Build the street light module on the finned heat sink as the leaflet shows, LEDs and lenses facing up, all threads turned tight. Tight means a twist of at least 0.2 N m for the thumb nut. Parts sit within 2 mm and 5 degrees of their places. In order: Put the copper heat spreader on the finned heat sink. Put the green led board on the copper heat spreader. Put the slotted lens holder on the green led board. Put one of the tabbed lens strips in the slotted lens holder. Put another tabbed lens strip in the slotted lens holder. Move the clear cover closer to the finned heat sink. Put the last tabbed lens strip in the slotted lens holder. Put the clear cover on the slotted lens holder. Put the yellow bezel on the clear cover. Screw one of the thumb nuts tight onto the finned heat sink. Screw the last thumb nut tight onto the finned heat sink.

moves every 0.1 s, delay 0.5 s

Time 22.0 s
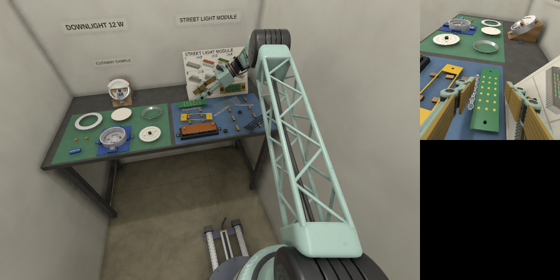C549 R477670497418555482479500598068e546565409

R491513497500501500500
R496509499
R498505500
R499503500
hold
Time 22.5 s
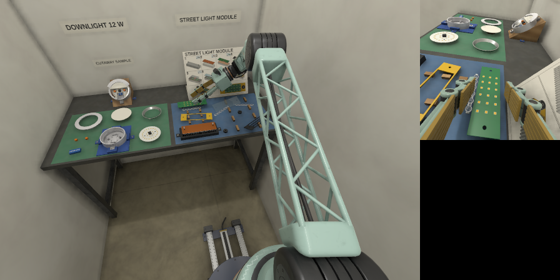C549 R471677496418554482478500598068e543570410

hold
hold
R500500500500500500482
hold
hold
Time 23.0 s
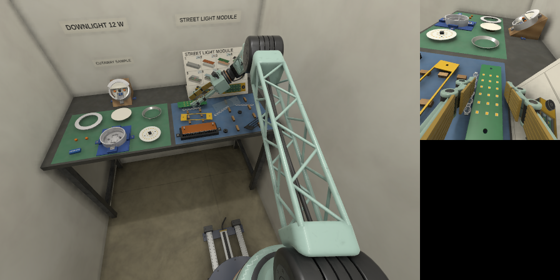C549 R470680496418554483479500598068e542571410

hold
hold
hold
hold
hold
R500493500
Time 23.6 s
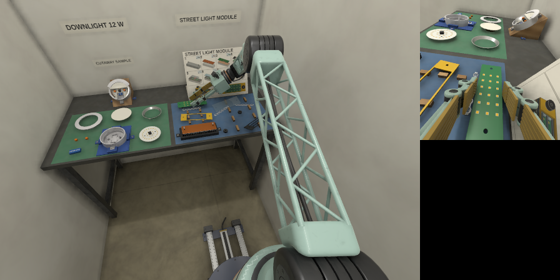C549 R470680496418554483479500598058e542571410

R500486500
R501479497
R502477491
R505478476
R509481461
R511484450
R512487446
R512489444
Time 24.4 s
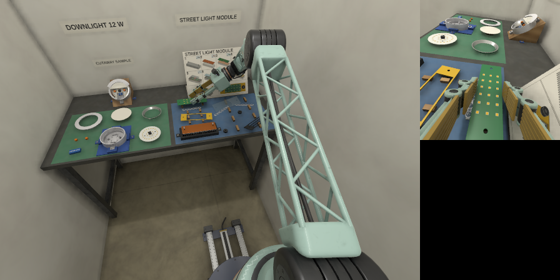C549 R470672494418554483480499598058e542562409

R512491445
R512493444
R512496444
R511498446
R511500450
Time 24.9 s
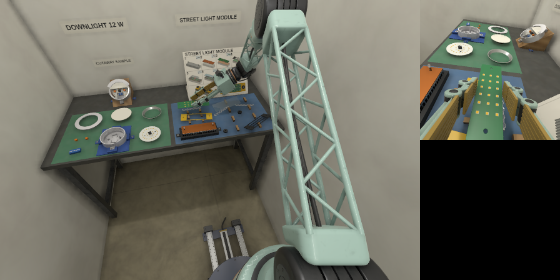C549 R476664469417554486483498598058e546533399

R509505460
R507509471
R503512484
R501511494
R500507500
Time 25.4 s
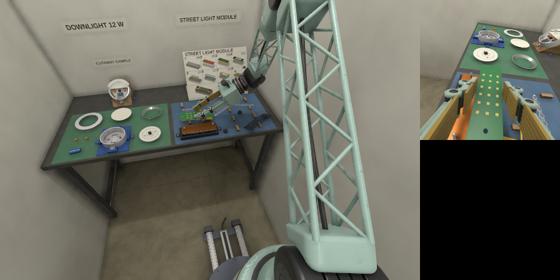C549 R482662440417554486482498598058e550516390

R500503501
hold
hold
hold
hold
